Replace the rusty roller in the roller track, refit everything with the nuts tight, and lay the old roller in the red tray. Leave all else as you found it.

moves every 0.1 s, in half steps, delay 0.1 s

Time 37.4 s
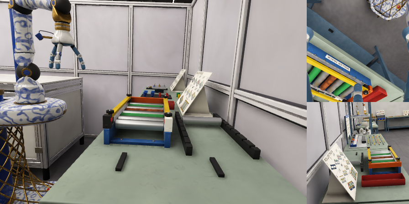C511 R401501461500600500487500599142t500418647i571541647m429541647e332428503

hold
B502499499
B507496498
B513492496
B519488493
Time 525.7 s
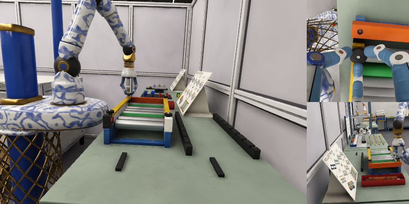C511 R466538525500600501583500445024t500481646i518510646m483510646e430422475

R503502499499610502500t500509496i490496496m509497497
R503502499500608500500t500510495i489495495m510496496
R501502498500604500500
R501502496500564500500t500510496i490496496m510497496
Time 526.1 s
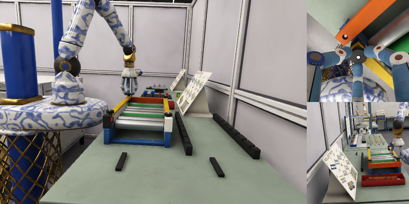C511 R466538525500600500515500401023t500481646i517510646m482510646e428422478

Ri489495496m511496496
Rt500511495i489494495m512496495
hold
Rt500508497i492496497m508497497
Rt500503499i497499499m503499499
Rt500499500i500501500m499500500
R501502498500496500500t500499500i501501500m499501500
R501502498500488500500t500498500i502501500m499502500
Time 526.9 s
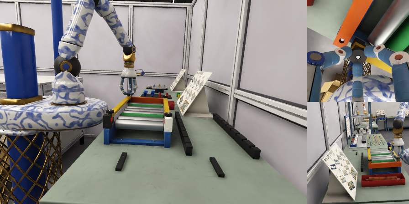C511 R466538525500600501496501400025t500480646i518510646m482510646e427421478

R501502498498448499500t500498500i502501500m498502500
R501500498498404499500t500495500i505503500m496503500e515504489
R500500500500386500500t500494500m496503500
R500500500500384500500t500496500
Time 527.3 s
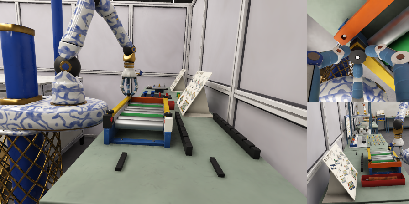C511 R467538525501600500535500406031t500477646i520511646m479512646e428422477

R498500499500382500500t500498500
R500500500500382500500
R500500500500384500500
R500500500500384500500
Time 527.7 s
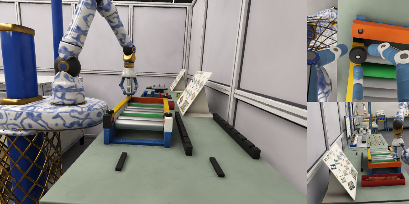C511 R466538525500600500595500468039t500472646i523514646m476514646e431422474

R500500500500384500500e523508481
R500500500498384499500
R500500500500384500500
R500500500500384500500e530512473
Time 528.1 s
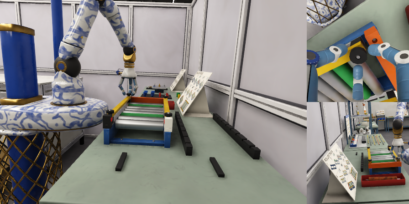C511 R466538525500600500584500554039t500472646i524514646m476514646e435424471

R500500500500384500500
R500500500500384500500
R498500499501384498500
R498500499501382498500e543524463
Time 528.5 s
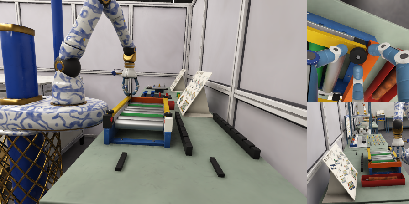C511 R466538525500600500511500599039t500472646i524514646m476514646e442427465

R500498500500384500500
R502500501500384500500
R500500500499382497500
R498500499499382497500
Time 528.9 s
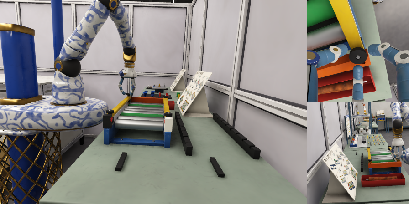C511 R466538525499600500429500571039t500472646i524514646m476514646e452433457

R500500500500386500500e549548468
R500500500500384500500
R501500498501384498500
R498500499501384498500
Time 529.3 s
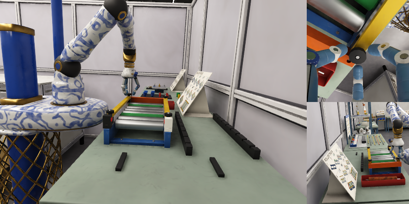C511 R466538525500600500401500489039t500472646i524514646m476514646e462443450

R500500500499384497500e539554483
R500500500499390497500
R500500500500432500500
R500500500500476500500
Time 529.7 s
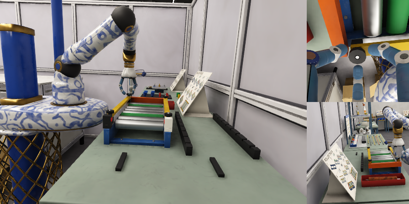C511 R466538525500600500444500417039t500472646i524514646m476514646e470454446

hold
hold
R497502501500502500500t500505500i497498500m504498500
R499502504
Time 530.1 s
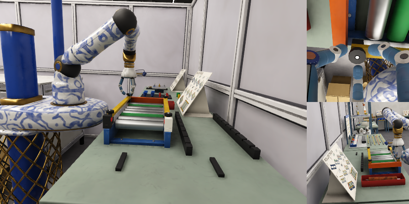C511 R466539525500600500453500412039t500472646i524514646m476514646e471455446

R499502502500504500500
Rt500504500i497498500m504497500
R500500500500502500500t500501500i499500500m500499500
R500498500500510500500t500504498i495497498m505497498
